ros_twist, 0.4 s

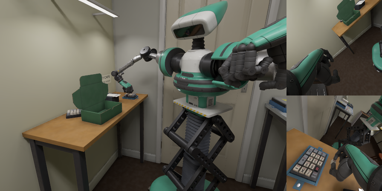R 192 -639 60, -14 -14 -98, -68 73 -1, 4, tips 18 33 107, 18 59 108, 6 45 62, -10 43 56, -22 42 51. L 329 439 326, 1 0 -100, -65 76 -1, 16, tips 17 -25 107, 17 -69 108, 7 -43 74, -10 -40 66, -21 -39 60. Base. Camera 640 602 392, -42 -87 -26, -90 43 0

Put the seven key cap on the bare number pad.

right_twist: {linear: {x: -0.013, y: -0.100, z: -0.022}, angular: {x: 0.00, y: 0.00, z: 0.03}}
right_gripper: {position: 0.000}
right_thumb: {thumb_x: 0.000, thumb_y: 0.000, thumb_z: 0.000}
right_index: {index_x: 0.000, index_y: 0.000, index_z: 0.000}
right_middle: {middle_x: 0.000, middle_y: 0.000, middle_z: 0.000}
right_ring: {ring_x: 0.000, ring_y: 0.000, ring_z: 0.000}
right_little: {little_x: 0.000, little_y: 0.000, little_z: 0.000}
left_twist: {linear: {x: 0.000, y: 0.000, z: 0.000}, angular: {x: 0.00, y: 0.00, z: 0.00}}
left_gripper: {position: 0.016}
left_thumb: {thumb_x: 0.000, thumb_y: 0.000, thumb_z: 0.000}
left_index: {index_x: 0.000, index_y: 0.000, index_z: 0.000}
left_middle: {middle_x: 0.000, middle_y: 0.000, middle_z: 0.000}
left_ring: {ring_x: 0.000, ring_y: 0.000, ring_z: 0.000}
left_little: {little_x: 0.000, little_y: 0.000, little_z: 0.000}
cmd_vel: {linear: {x: 0.000, y: 0.000}, angular: {z: 0.000}}
